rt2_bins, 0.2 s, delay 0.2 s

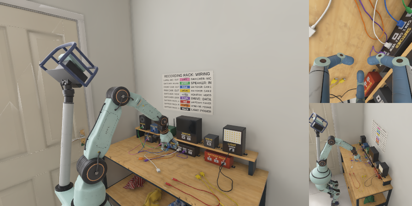R 520 -56 124, 37 0 -93, 92 -15 36, 34, tips 0 -25 133, 22 13 133, -21 12 133. Base. Camera -327 -722 628, 72 68 -15, 68 -73 -5

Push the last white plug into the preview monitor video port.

0 108 131 126 127 144 67 193 128 128 128 128 128 128 128 128 128 128 128 128
